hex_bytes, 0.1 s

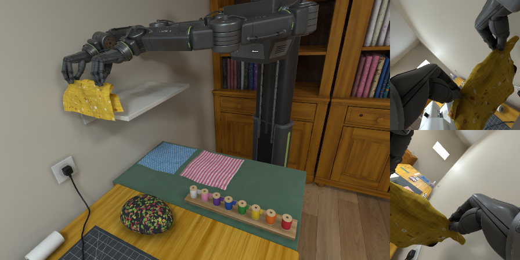R -454 145 753, -29 89 -35, -56 -46 -69, 0, tips 9 32 105, 17 41 105, 2 43 107, -10 38 103, -24 40 92. L -329 144 685, -35 89 -30, 67 46 59, 0, tips 13 -34 105, 15 -44 106, 3 -38 106, -10 -38 103, -23 -40 92. Base. Camera 673, -4 45 89, 100 9 0

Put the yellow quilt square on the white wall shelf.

7F87EF7DD800800800FFF80080080080080080080080080080080080080080080080B8157DC800800800FFF8008008008008008008008008008008008008008008007F97FC800
